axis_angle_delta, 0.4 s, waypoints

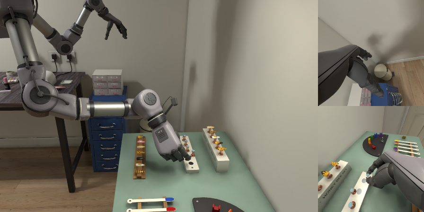R 437 -636 855, 57 -11 -81, -36 -92 -13, 0, tips 14 37 124, 21 56 126, 5 44 67, -12 41 60, -27 39 54. L 522 215 1115, 0 0 -100, -100 0 0, 96, tips 15 12 123, 26 -105 124, 5 -106 125, -16 -106 122, -40 -102 103. Base. Camera 36 -1140 1331, 46 78 -42, 87 -50 2

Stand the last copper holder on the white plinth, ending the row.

right position: 1.5 -0.1 -1.3; thumb: 0.1 0.6 -0.2; index: -0.1 -0.6 -0.2; middle: 0.0 0.0 0.1; ring: 0.0 0.0 0.0; little: 0.0 0.0 0.0
left position: 0.0 0.0 0.0
base: 0.0 0.0 0.0
